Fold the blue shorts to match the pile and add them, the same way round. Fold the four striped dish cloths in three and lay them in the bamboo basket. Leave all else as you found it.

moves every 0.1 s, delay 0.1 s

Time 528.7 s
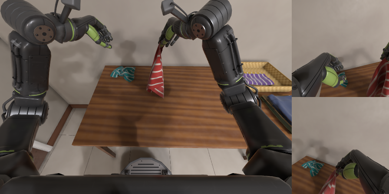C552 R521552364462586534505465594000t515541625i522551626m504550626r488546622l472549609e586576304 L467548356550579535509535407022t515471624i521435625m504434625r487434622l472433609e404579293 E500552

hold
hold
hold
hold
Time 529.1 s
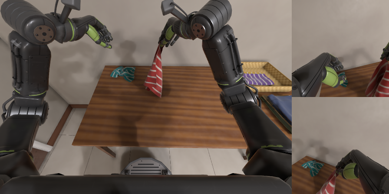C552 R521552364462586534505465594000t515541625i522551626m504550626r488546622l472549609e586576304 L467548356550579535509535407022t515471624i521435625m504434625r487434622l472433609e404579293 E500552

hold
hold
hold
hold
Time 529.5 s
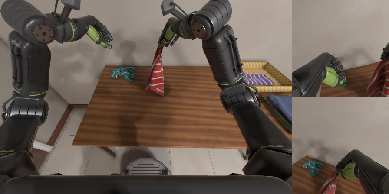C552 R521552364462586534505465594000t515541625i522551626m504550626r488546622l472549609e586576304 L467548356550579535509535407022t515471624i521435625m504434625r487434622l472433609e404579293 E500552

hold
hold
hold
hold
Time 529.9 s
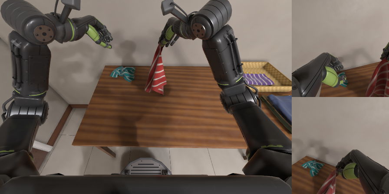C552 R521552364462586534505465594000t515541625i522551626m504550626r488546622l472549609e586576304 L467548356550579535509535407022t515471624i521435625m504434625r487434622l472433609e404579293 E500552

hold
hold
hold
hold
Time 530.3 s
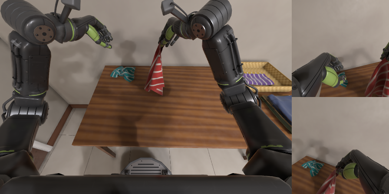C552 R521552364462586534505465594000t515541625i522551626m504550626r488546622l472549609e586576304 L467548356550579535509535407022t515471624i521435625m504434625r487434622l472433609e404579293 E500552

hold
hold
hold
hold
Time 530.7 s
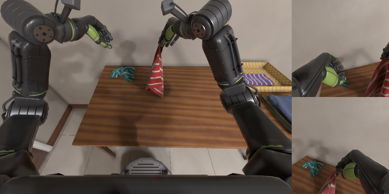C552 R521552364462586534505465594000t515541625i522551626m504550626r488546622l472549609e586576304 L467548356550579535509535407022t515471624i521435625m504434625r487434622l472433609e404579293 E500552

hold
hold
hold
hold
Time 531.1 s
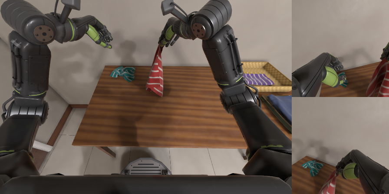C552 R521552364462586534505465594000t515541625i522551626m504550626r488546622l472549609e586576304 L467548356550579535509535407022t515471624i521435625m504434625r487434622l472433609e404579293 E500552

hold
hold
hold
hold
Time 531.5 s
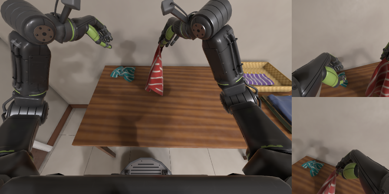C552 R521552364462586534505465594000t515541625i522551626m504550626r488546622l472549609e586576304 L467548356550579535509535407022t515471624i521435625m504434625r487434622l472433609e404579293 E500552

hold
hold
hold
hold
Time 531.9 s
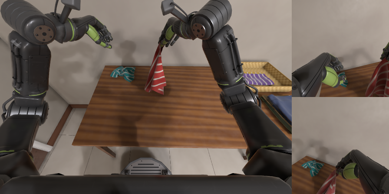C552 R521552364462586534505465594000t515541625i522551626m504550626r488546622l472549609e586576304 L467548356550579535509535407022t515471624i521435625m504434625r487434622l472433609e404579293 E500552

hold
hold
hold
hold
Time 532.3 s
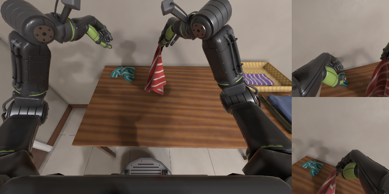C552 R521552364462586534505465594000t515541625i522551626m504550626r488546622l472549609e586576304 L467548356550579535509535407022t515471624i521435625m504434625r487434622l472433609e404579293 E500552

hold
hold
hold
hold
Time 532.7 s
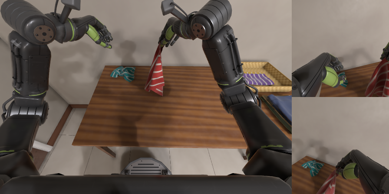C552 R521552364462586534505465594000t515541625i522551626m504550626r488546622l472549609e586576304 L467548356550579535509535407022t515471624i521435625m504434625r487434622l472433609e404579293 E500552

hold
hold
hold
hold
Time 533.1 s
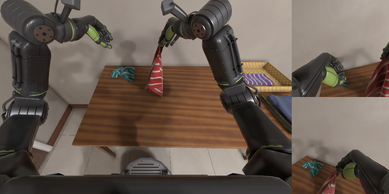C552 R521552364462586534505465594000t515541625i522551626m504550626r488546622l472549609e586576304 L467548356550579535509535407022t515471624i521435625m504434625r487434622l472433609e404579293 E500552

hold
hold
hold
hold
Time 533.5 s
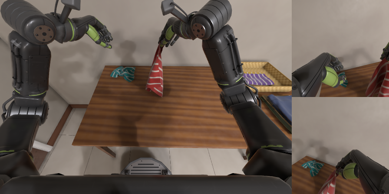C552 R521552364462586534505465594000t515541625i522551626m504550626r488546622l472549609e586576304 L467548356550579535509535407022t515471624i521435625m504434625r487434622l472433609e404579293 E500552

hold
hold
hold
hold
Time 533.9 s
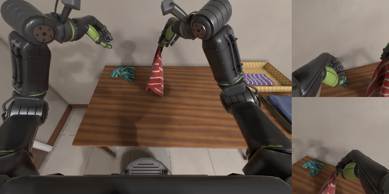C552 R521552364462586534505465594000t515541625i522551626m504550626r488546622l472549609e586576304 L467548356550579535509535407022t515471624i521435625m504434625r487434622l472433609e404579293 E500552

hold
hold
hold
hold
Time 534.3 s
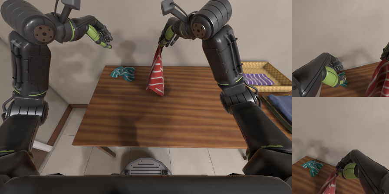C552 R521552364462586534505465594000t515541625i522551626m504550626r488546622l472549609e586576304 L467548356550579535509535407022t515471624i521435625m504434625r487434622l472433609e404579293 E500552

hold
hold
hold
hold
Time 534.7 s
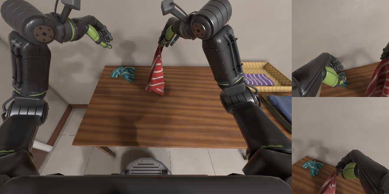C552 R521552364462586534505465594000t515541625i522551626m504550626r488546622l472549609e586576304 L467548356550579535509535407022t515471624i521435625m504434625r487434622l472433609e404579293 E500552

hold
hold
hold
hold
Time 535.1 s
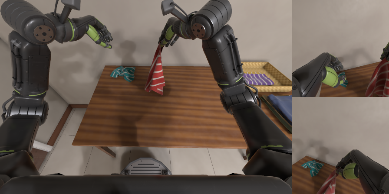C552 R521552364462586534505465594000t515541625i522551626m504550626r488546622l472549609e586576304 L467548356550579535509535407022t515471624i521435625m504434625r487434622l472433609e404579293 E500552

hold
R501499500501501499500 L501501499500499499500
R502498501502501497500 L501503498500499498500
R504497502503502495500 L501507498501499497500
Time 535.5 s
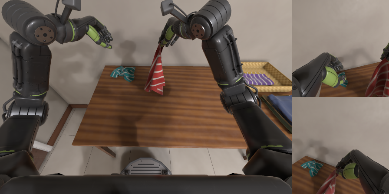C552 R521552364463586535506464593000t515541625i522551626m504550626r488546622l472549609e586576304 L467548356550579535511535407022t515471624i521435625m504434625r487434622l472433609e404580293 E500552

R506497504504504494500 L501509498501498496500
R507497505504505493500 L502511499501497495500
R507497506504505492500 L503512499500496495500
R507498506505505491500 L503513498500496495500
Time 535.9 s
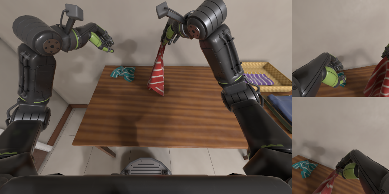C552 R524551367473587542507459591000t515541625i522551626m504550626r488546622l472549609e587574305 L468553356554575538516535408022t515471624i521435625m504434625r487434622l472433609e404584290 E500552

R507498505505504491500 L503512498501497495500
R506497505505504492500 L504512498501497495500
R506497505505505492500 L504512498500497496500
R506498506505505492500 L504513498500497496500
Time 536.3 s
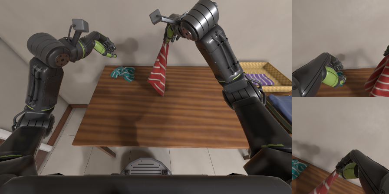C552 R527550370488586549508451587000t515541625i522551626m504550626r488546622l472549609e587571306 L469559356557571541523534409022t515471624i521435625m504434625r487434622l472433609e405591287 E500552

R507498506505505492500e502493501 L505512498501497495500
R507498505505505492500 L505512498501497495500
R506498505505505492500 L505512498501497495500
R506498505505504492500 L505512498500497495500
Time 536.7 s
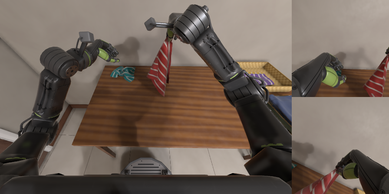C552 R531550373502583556508444583000t515541625i522551626m504550626r488546622l472549609e587569306 L471564356560566544529533410022t515471624i521435625m504434625r487434622l472433609e407597283 E500552

R506498505505504492500 L505511498500497495500
R506498506505505493500 L506511499501497495500
R506499506504506493500 L506512498501497494500
R506498505504507494500 L506512498501497493500
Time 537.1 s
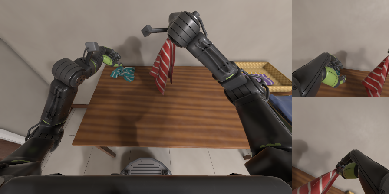C552 R534549376515578561507438578000t515541625i522551626m504550626r488546622l472549609e587567307 L473569356563561548536531412022t515471624i521435625m504434625r487434622l472433609e409603279 E500552

R506498505504508494500 L506512499500496493500
R506499505504508494500 L507512499500496493500
R506499505505508494500 L507512498501497492500
R506499505505508495500 L508512498501497492500
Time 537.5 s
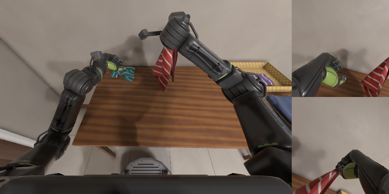C552 R537549379529572562510433573000t515541625i522551626m504550626r488546622l472549609e585566308 L476575356567554551544527414022t515471624i521435625m504434625r487434622l472433609e414610274 E500552

R506499506504508495500 L508511499501496492500
R505498506504508494500 L509512499501496493500
R505499505504508494500 L509512499501497493500
R506499505504508495500 L510512499501497492500e515512487
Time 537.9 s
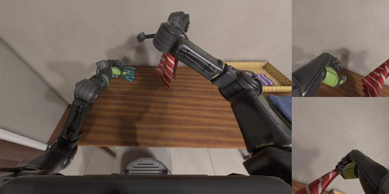C552 R539548382543565563513427568000t515541625i522551626m504550626r488546622l472549609e582565309 L480580356570545555551523417022t515471624i521435625m504434625r487434622l472433609e420617268 E500552

R506499506505508495500 L510512499500496492500e516511487
R505499506505508494500 L510512500500496492500e519511487
R506499505504508494500 L511511500501497493500
R506499505504508494500 L512512499501497493500
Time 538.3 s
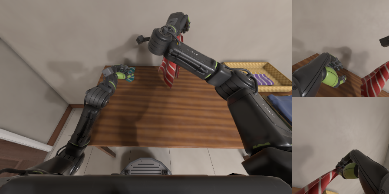C552 R542548385555558561514422561000t515541625i522551626m504550626r488546622l472549609e579564310 L484585356572536559557517420022t515471624i521435625m504434625r487434622l472433609e427622262 E500552

R505499505504508495500 L511511499501496492500e516508488
R505499505504508495500 L511511499501496492500e509505492
R504499505504507495500 L511510500501497493500e505503494
R503500503503505496500 L508507500500498495500e503501497
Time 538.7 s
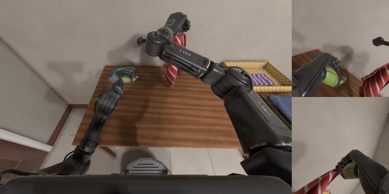C552 R545548388566550556515418555000t515541625i522551626m504550625r488546622l472549609e575563311 L489590357572528563563511423022t515471624i521435625m504434625r487434622l472433609e434626257 E500552

R503500501502503498500 L505504499500499497500e500500499
R502499500501502499500 Le499500500
L501500499
hold
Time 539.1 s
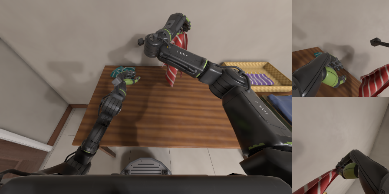C552 R546548388570546554515416552000t515541625i522551626m504550625r488546622l472549609e573563311 L490592357573525564564509424022t515471624i521435625m504434625r487434622l472433609e434626255 E500552

hold
R500499499
hold
hold
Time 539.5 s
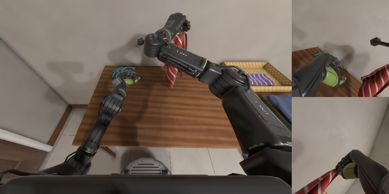C552 R546548388570546554515416552000t515541625i522551626m504550625r488546622l472549609e573563311 L491592357573525564564509424022t515471624i521435625m504434625r487434622l472433609e435626255 E500552

hold
hold
hold
hold
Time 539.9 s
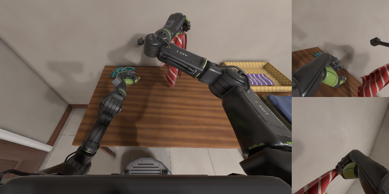C552 R546548388570546554515416552000t515541625i522551626m504550625r488546622l472549609e573563311 L491592357573525564564509424022t515471624i521435625m504434625r487434622l472433609e435626255 E500552

hold
hold
hold
hold
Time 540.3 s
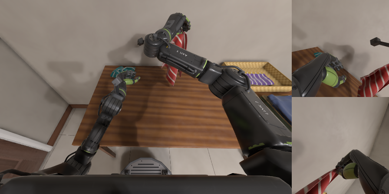C552 R546548388570546554515416552000t515541625i522551626m504550625r488546622l472549609e573563311 L491592357573525564564509424022t515471624i521435625m504434625r487434622l472433609e435626255 E500552

hold
hold
hold
hold
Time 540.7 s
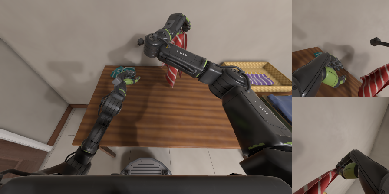C552 R546548388570546554515416552000t515541625i522551626m504550625r488546622l472549609e573563311 L491592357573525564564509424022t515471624i521435625m504434625r487434622l472433609e435626255 E500552

hold
hold
hold
hold
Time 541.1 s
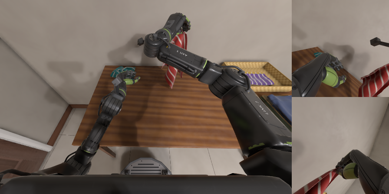C552 R546548388570546554515416552000t515541625i522551626m504550625r488546622l472549609e573563311 L491592357573525564564509424022t515471624i521435625m504434625r487434622l472433609e435626255 E500552

hold
hold
hold
hold
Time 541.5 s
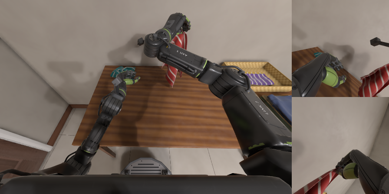C552 R546548388570546554515416552000t515541625i522551626m504550625r488546622l472549609e573563311 L491592357573525564564509424022t515471624i521435625m504434625r487434622l472433609e435626255 E500552

hold
hold
hold
hold
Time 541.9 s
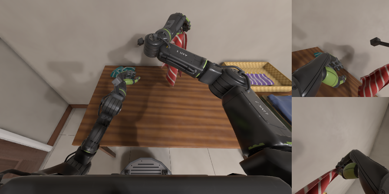C552 R546548388570546554515416552000t515541625i522551626m504550625r488546622l472549609e573563311 L491592357573525564564509424022t515471624i521435625m504434625r487434622l472433609e435626255 E500552

hold
hold
hold
hold
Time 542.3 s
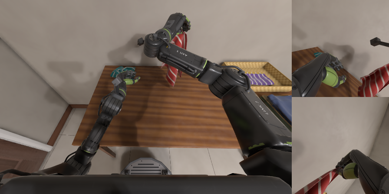C552 R546548388570546554515416552000t515541625i522551626m504550625r488546622l472549609e573563311 L491592357573525564564509424022t515471624i521435625m504434625r487434622l472433609e435626255 E500552

hold
hold
hold
hold
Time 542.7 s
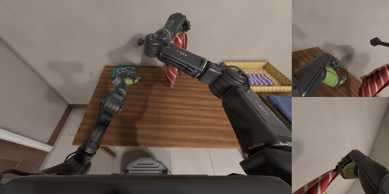C552 R546548388570546554515416552000t515541625i522551626m504550625r488546622l472549609e573563311 L491592357573525564564509424022t515471624i521435625m504434625r487434622l472433609e435626255 E500552

hold
hold
hold
hold
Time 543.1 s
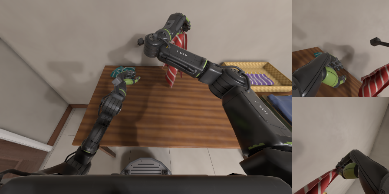C552 R546548388570546554515416552000t515541625i522551626m504550625r488546622l472549609e573563311 L491592357573525564564509424022t515471624i521435625m504434625r487434622l472433609e435626255 E500552

hold
hold
hold
hold
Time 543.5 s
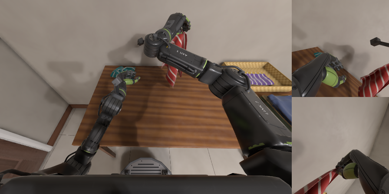C552 R546548388570546554515416552000t515541625i522551626m504550625r488546622l472549609e573563311 L491592357573525564564509424022t515471624i521435625m504434625r487434622l472433609e435626255 E500552

hold
hold
hold
hold
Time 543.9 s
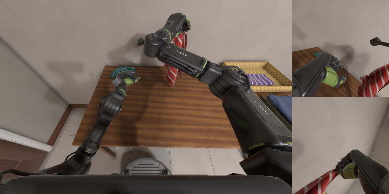C552 R546548388570546554515416552000t515541625i522551626m504550625r488546622l472549609e573563311 L491592357573525564564509424022t515471624i521435625m504434625r487434622l472433609e435626255 E500552

hold
hold
hold
hold
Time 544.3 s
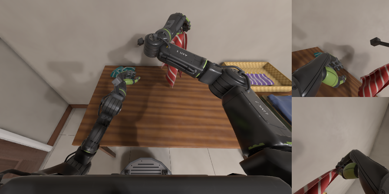C552 R546548388570546554515416552000t515541625i522551626m504550625r488546622l472549609e573563311 L491592357573525564564509424022t515471624i521435625m504434625r487434622l472433609e435626255 E500552

hold
hold
hold
hold
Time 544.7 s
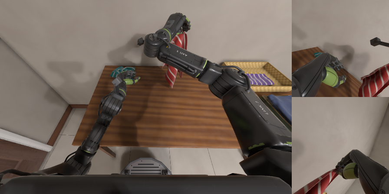C552 R546548388570546554515416552000t515541625i522551626m504550625r488546622l472549609e573563311 L491592357573525564564509424022t515471624i521435625m504434625r487434622l472433609e435626255 E500552

hold
hold
hold
hold
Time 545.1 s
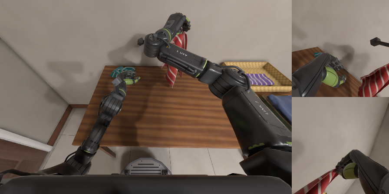C552 R546548388570546554515416552000t515541625i522551626m504550625r488546622l472549609e573563311 L491592357573525564564509424022t515471624i521435625m504434625r487434622l472433609e435626255 E500552

hold
hold
hold
hold
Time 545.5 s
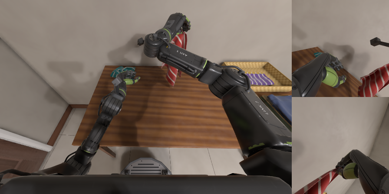C552 R546548388570546554515416552000t515541625i522551626m504550625r488546622l472549609e573563311 L491592357573525564564509424022t515471624i521435625m504434625r487434622l472433609e435626255 E500552

hold
hold
hold
hold
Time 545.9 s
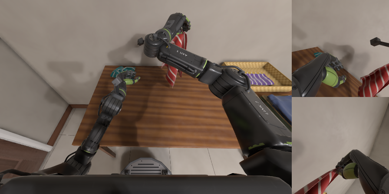C552 R546548388570546554515416552000t515541625i522551626m504550625r488546622l472549609e573563311 L491592357573525564564509424022t515471624i521435625m504434625r487434622l472433609e435626255 E500552

hold
hold
hold
hold
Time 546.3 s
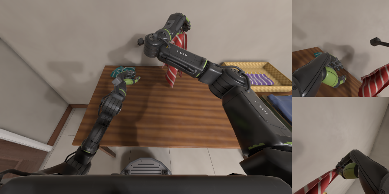C552 R546548388570546554515416552000t515541625i522551626m504550625r488546622l472549609e573563311 L491592357573525564564509424022t515471624i521435625m504434625r487434622l472433609e435626255 E500552

hold
hold
hold
hold
